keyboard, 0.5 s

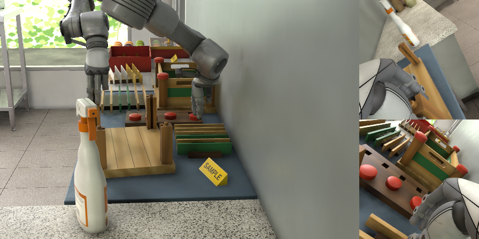R 63 462 1393, -1 100 7, -7 -7 100, 13, tips 16 36 134, 26 65 135, 7 65 135, -11 44 71. L -247 408 1358, 0 100 -3, -22 2 98, 23, tips 15 -31 134, 27 -69 136, 8 -70 135, -11 -46 61. Base. Camera 1336, 0 33 94, 100 -1 0

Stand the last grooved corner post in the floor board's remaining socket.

L> f18 w1 x15 thumb 1 0 0
